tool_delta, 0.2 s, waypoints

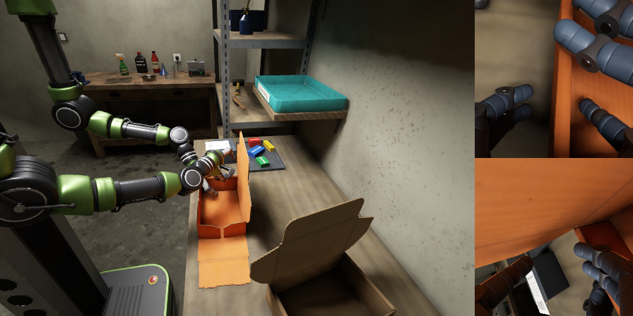R -22 481 682, 44 59 68, -29 81 -52, 48, tips 0 -31 146, 12 30 147, -12 38 147. L -83 576 670, 56 83 5, 10 -1 -100, 49, tips 0 36 146, 12 -30 147, -12 -30 146. Base. Camera 599, 1 55 84, 100 -1 0

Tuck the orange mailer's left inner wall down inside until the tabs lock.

R498500488500500500514t500500500i500500500m500527497 L499500502500500500495t500495500i500499500m500500501 B500500500
